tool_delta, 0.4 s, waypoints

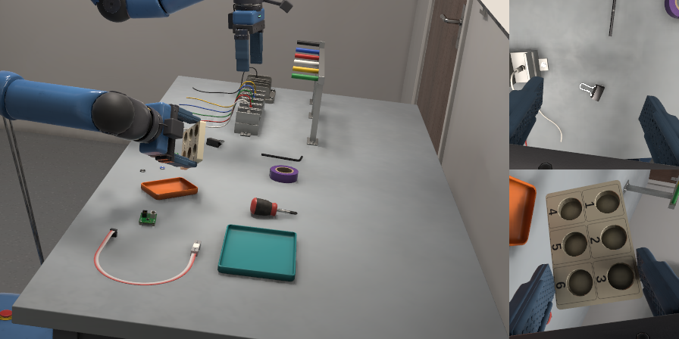R -73 530 1603, 59 40 70, -2 -86 52, 79. L 35 435 1949, 12 99 -5, -30 -1 -95, 94. Camera 646, 4 34 94, 99 -11 0

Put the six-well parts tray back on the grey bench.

R495509514519509526490 L500500500
